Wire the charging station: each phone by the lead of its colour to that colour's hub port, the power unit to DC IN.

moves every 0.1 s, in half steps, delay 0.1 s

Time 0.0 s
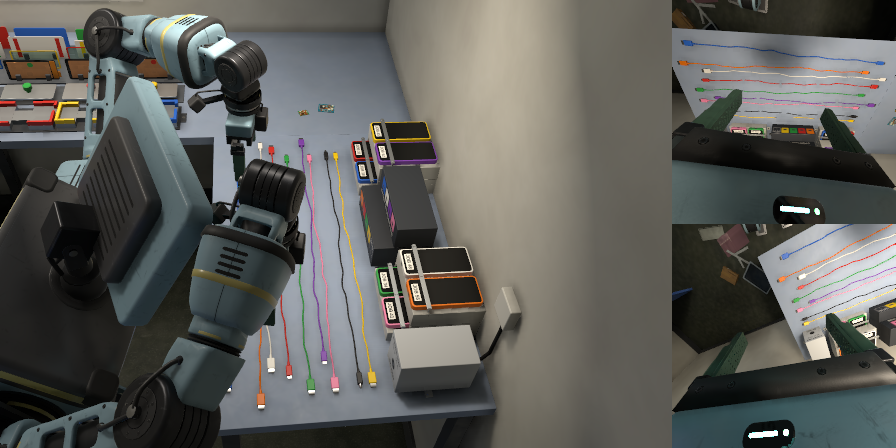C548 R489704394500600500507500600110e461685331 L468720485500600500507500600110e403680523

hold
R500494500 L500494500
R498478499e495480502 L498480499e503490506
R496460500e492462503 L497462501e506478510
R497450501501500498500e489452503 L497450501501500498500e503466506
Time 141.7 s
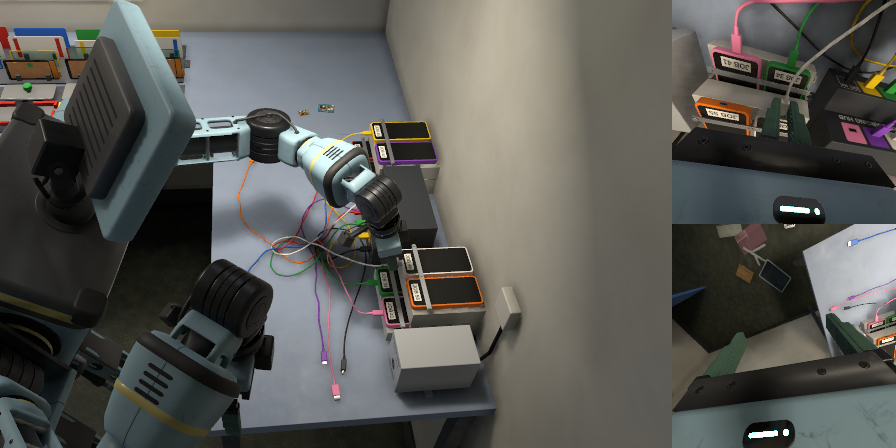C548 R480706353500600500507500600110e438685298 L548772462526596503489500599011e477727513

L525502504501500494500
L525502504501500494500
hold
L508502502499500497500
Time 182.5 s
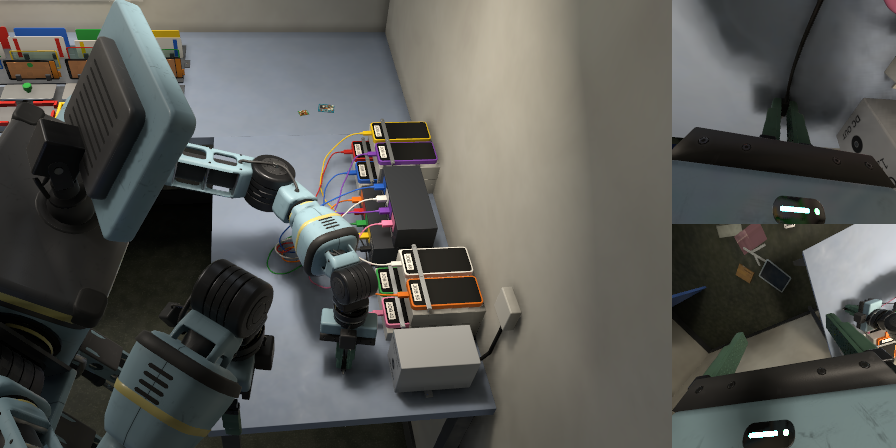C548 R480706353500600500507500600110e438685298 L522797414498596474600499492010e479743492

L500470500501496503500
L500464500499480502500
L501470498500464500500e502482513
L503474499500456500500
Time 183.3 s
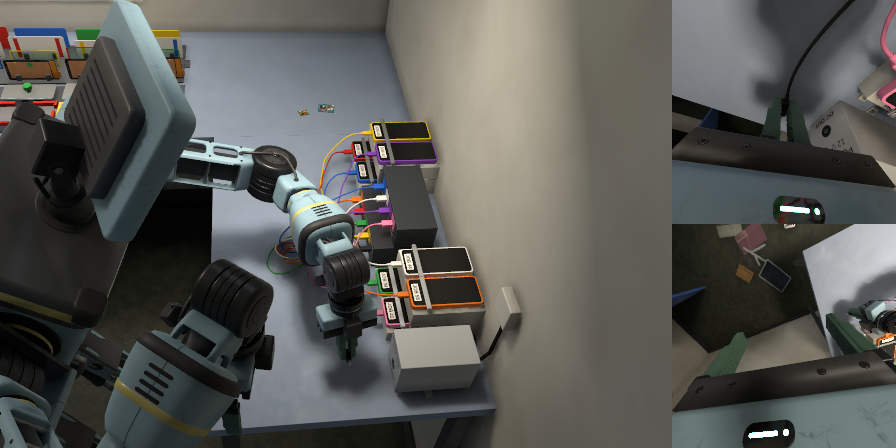C548 R480706353500600500507500600110e438685298 L523785414511596476591500541010e480737494

L507476495500452500500
L510478494500450500500
L515480492502450501500e506482480
L518486491500450500500
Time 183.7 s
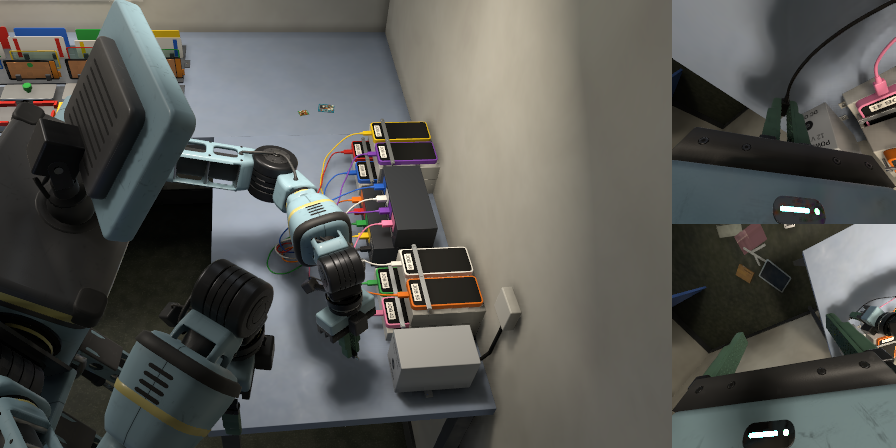C548 R480706353500600500507500600110e438685298 L526780412518597482570500571010e481735491

L521490491500450500500
L523498490500450500500
L523504490500450500500
L520510492501452498500
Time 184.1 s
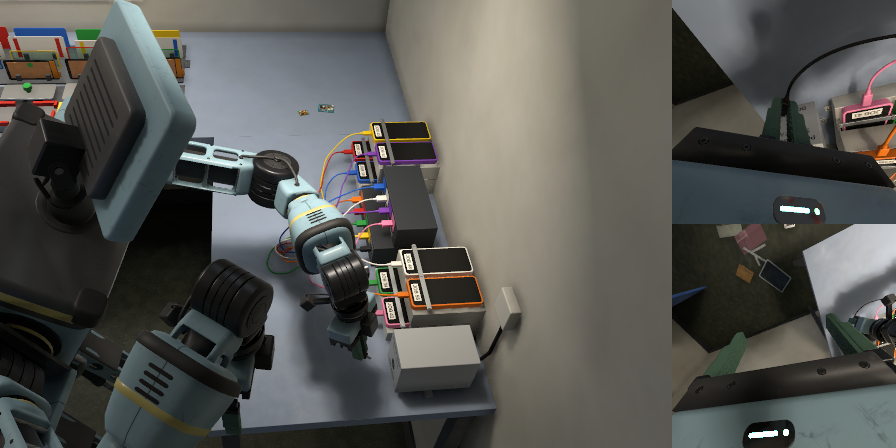C548 R480706353500600500507500600110e438685298 L530779410523597489540501592010e482734484

L519514494501452498500
L519518494500452500500
L518518496500452500500
L515516497500460500500e497496467
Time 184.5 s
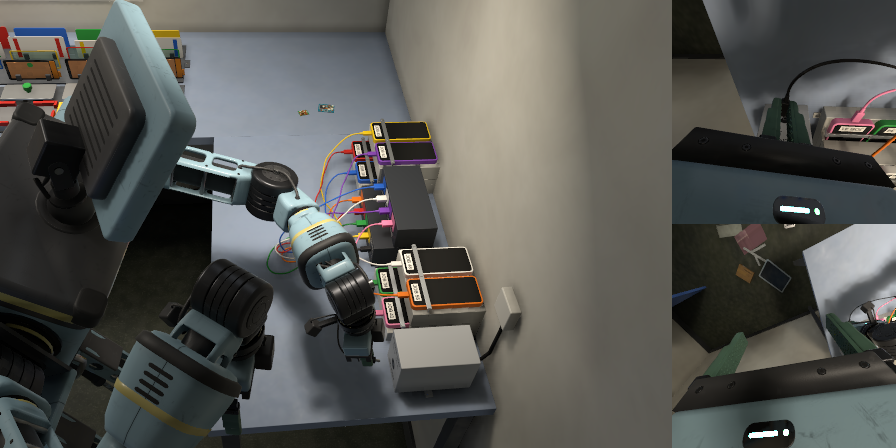C548 R480706353500600500507500600110e438685298 L535783409526597499504500600010e481735476

L513516498500468500500
L515518497500482500500
L515524497500494500500
L513516500
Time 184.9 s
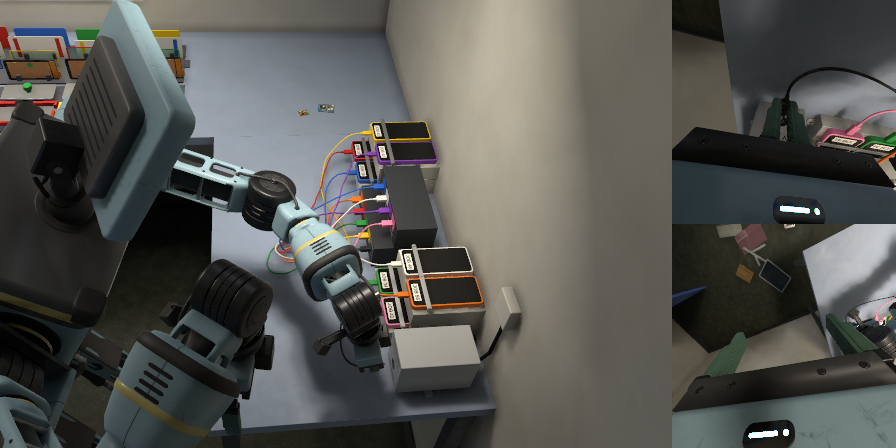C548 R480706353500600500507500600110e438685297 L538787408525597503489500599010e480735471

L506508501
hold
hold
L500500500500498500500
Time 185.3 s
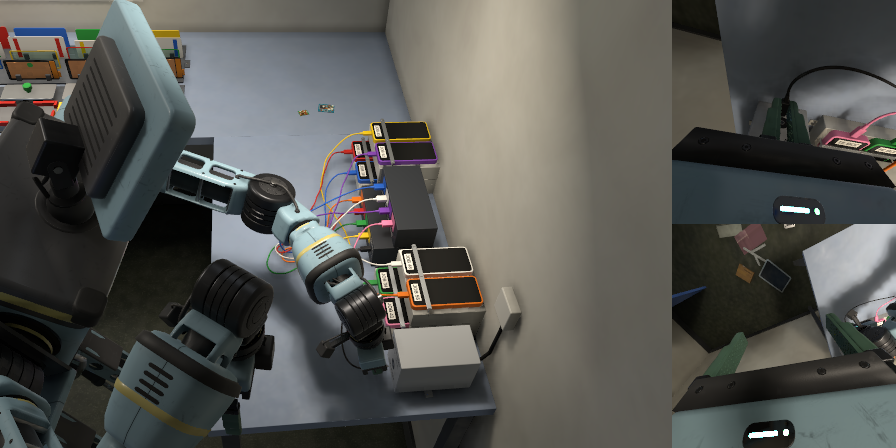C548 R480706353500600500507500600110e438685297 L539788408526597503489500599010e480736470

hold
L501500498500500500500
hold
L500500500
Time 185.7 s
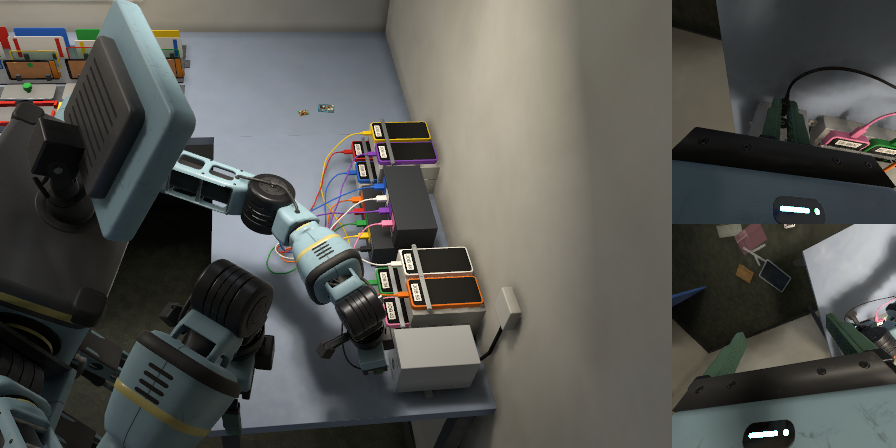C548 R480706353500600500507500600110e438685297 L539788408526597503489500599010e480735470

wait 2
L504500505501500498500
L509502509
L511500508
L511500506
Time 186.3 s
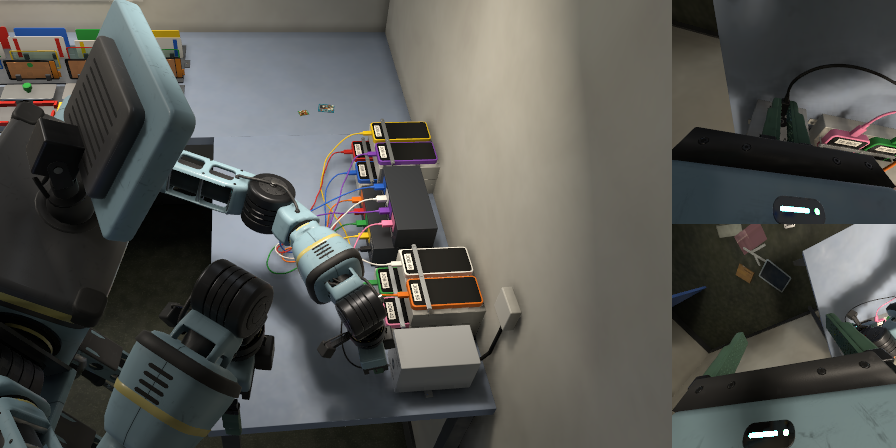C548 R480706353500600500507500600110e438685297 L540788409526596503489500599010e480735470

L515500501
L521500502501500498500
L528502503501500494500
L531502505500500491500
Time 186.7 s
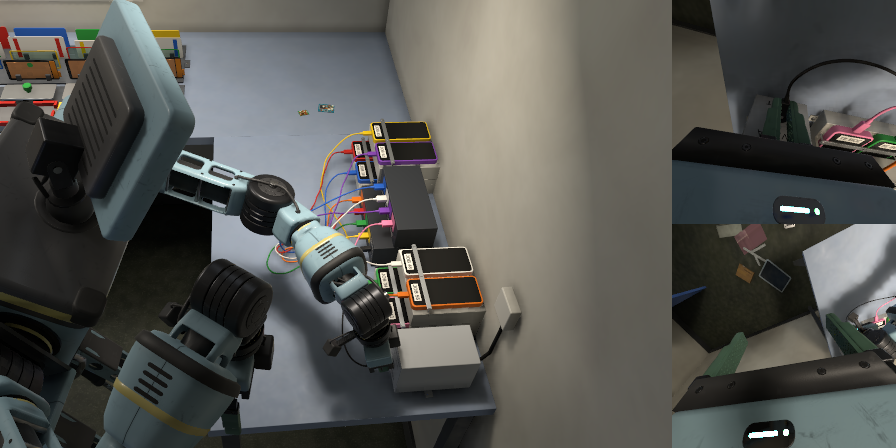C548 R480705353500600500507500600110e438685298 L542788410526596504489499599010e480735468

L531502505
hold
L512500502499500497500
L500500500497500501500
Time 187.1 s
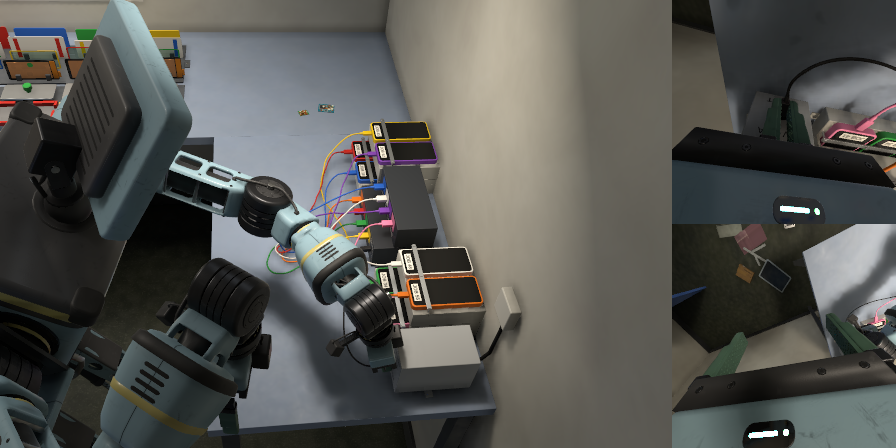C548 R479705353500600500507500600110e438685298 L544788410527596504489499599010e480735467

L498500499499500502500
hold
hold
L500500500
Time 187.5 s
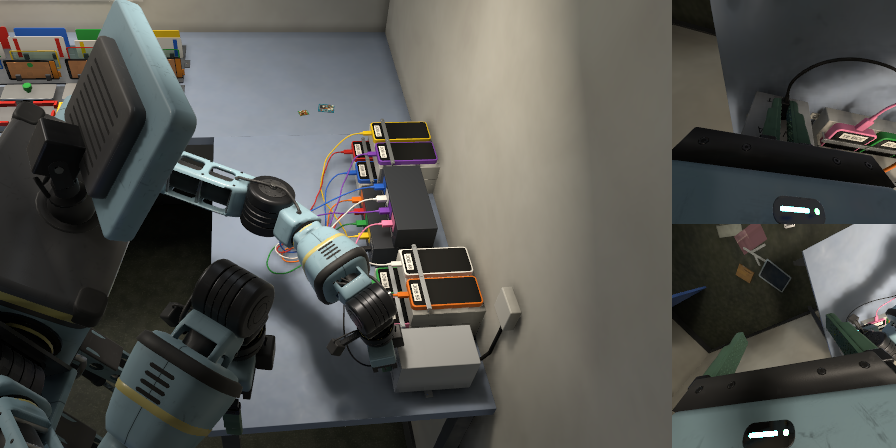C548 R480706353500600500507500600110e438685297 L544788410526597503489500599010e480735468

L500500500500500500510
L500500500500500500507
hold
hold
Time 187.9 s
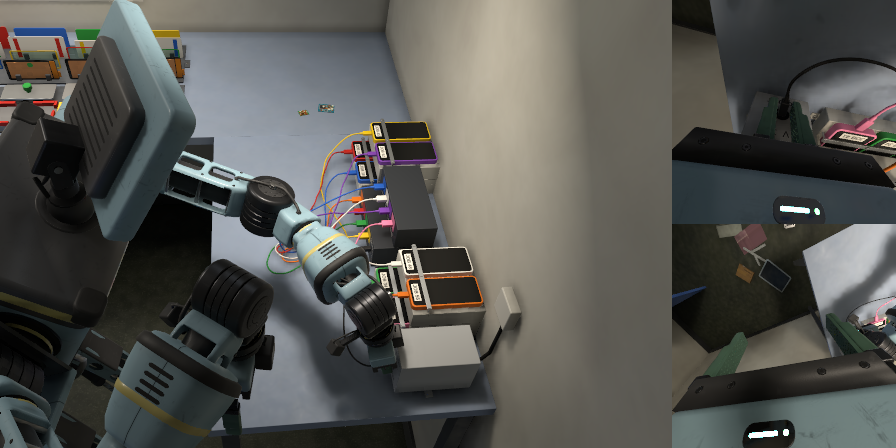C548 R480706353500600500507500600110e438685297 L543788410526597503489500599017e480735468

L498498499
L496486500
L491470500
L482444500
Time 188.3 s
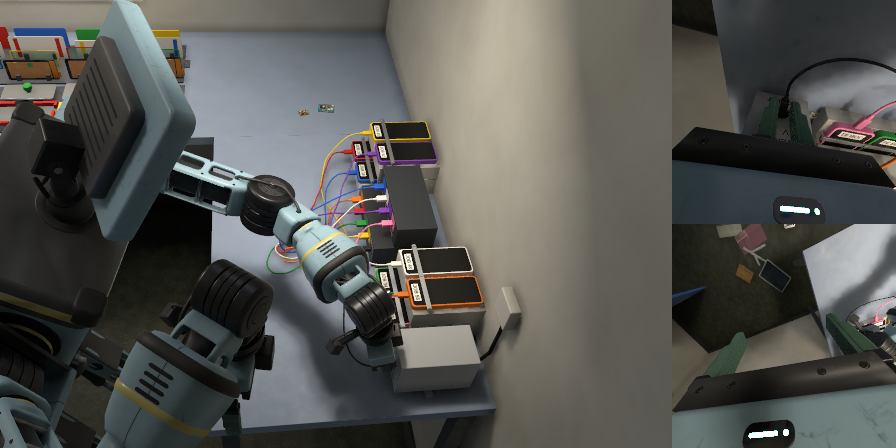C548 R480706353500600500507500600110e438685297 L543785410526596503489500599017e480734469

L470424502e510466532
L453416512
L439420522499500502540
L430424531499500502540
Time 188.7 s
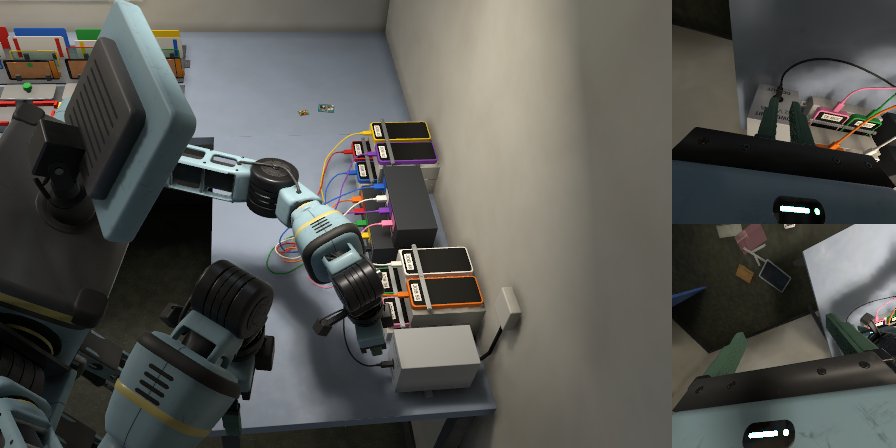C548 R480706353500600500507500600110e438685298 L533768412526596503489500599025e482728478

L426430534500500500540e503476560
L429436533500500500540e502454557
L432444530501500503540e499436554
L449458523501500503540e498448535
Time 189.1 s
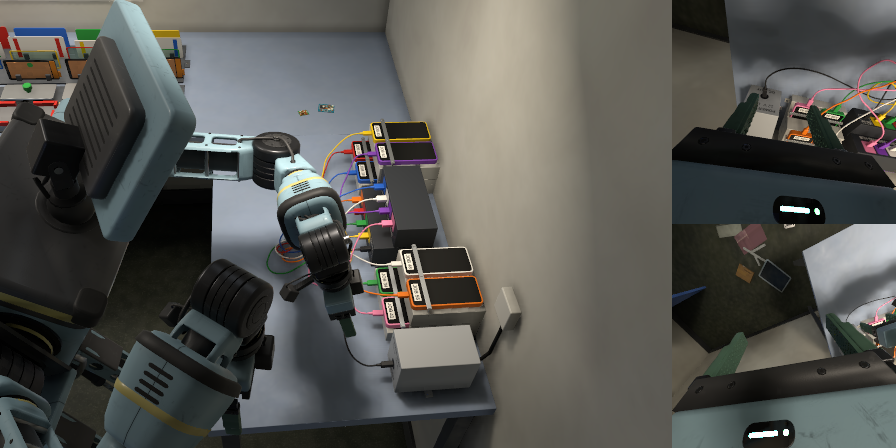C548 R480706353500600500507500600110e438685298 L518754420527596503489500599082e483718491

L468474515499500502527e497466523
L486488506e498480512
L496498503
hold
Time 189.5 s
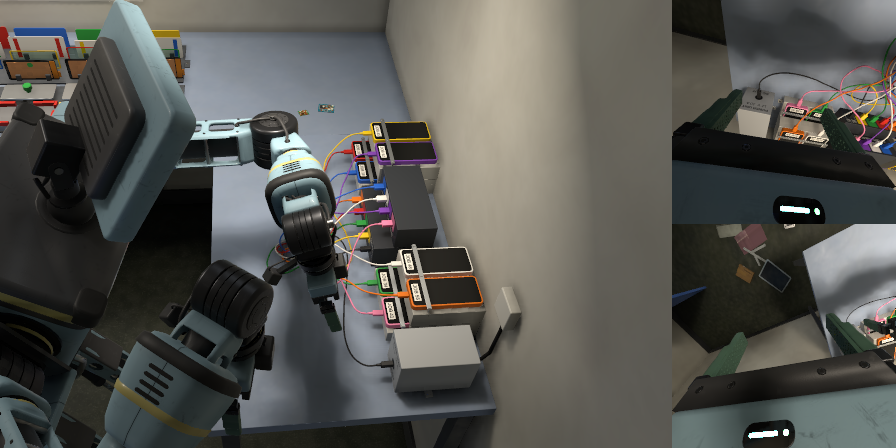C548 R480706353500600500507500600110e438686298 L514751422526596502489501599109e482714494

hold
hold
hold
hold
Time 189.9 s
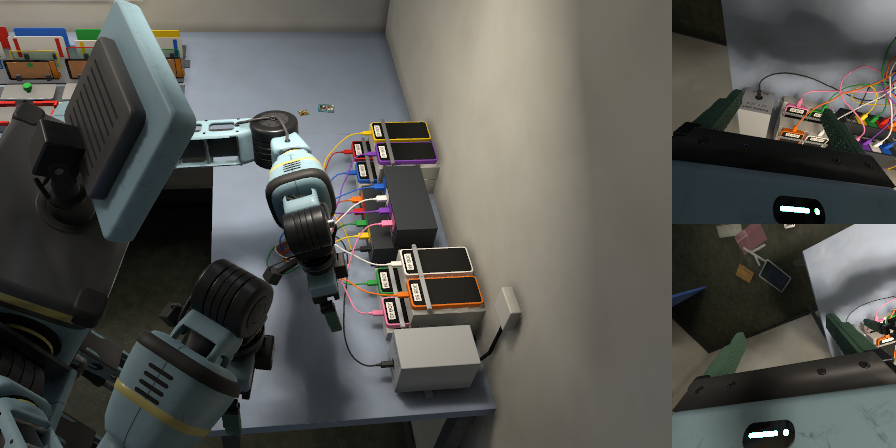C548 R480706353500600500507500600110e438685298 L514751422526597502489501599109e482714494

hold
hold
hold
hold
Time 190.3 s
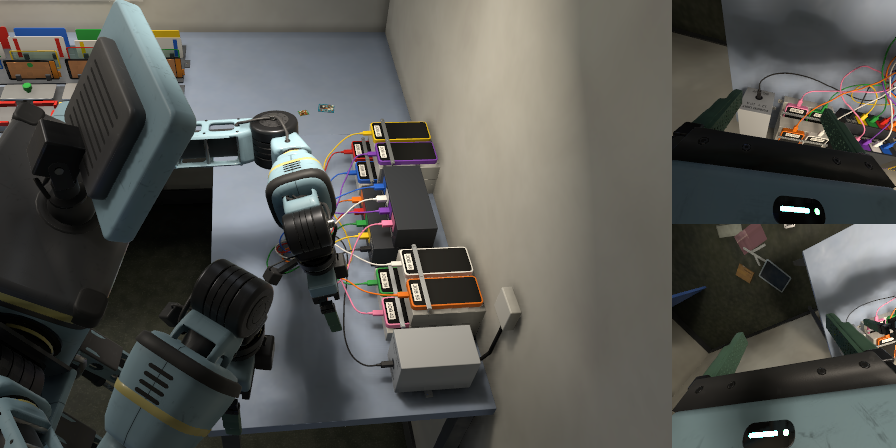C548 R480706353500600500507500600110e438685298 L514751422526597502489501599109e482714494

done
